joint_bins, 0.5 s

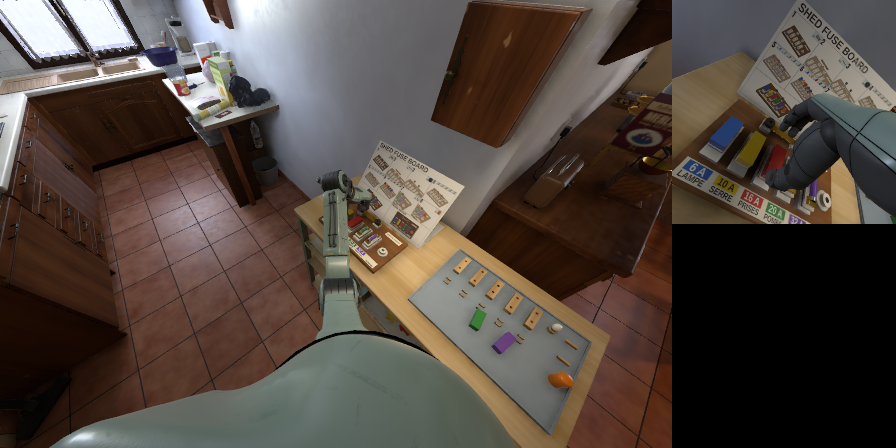R joints -20 35 82 -28 -92 45, 744 157 935, 1 0 -100, 85 -53 0, 73, tips 19 10 148, 31 102 150, 8 102 149, -13 50 72. Torso joints 637. Base. Camera 103 25 1614, 62 21 -76, 32 -95 0

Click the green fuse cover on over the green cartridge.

162 89 192 147 120 85 180 128 128 128 128 128 128 128 128 128 128 127 133 128 128 128 128
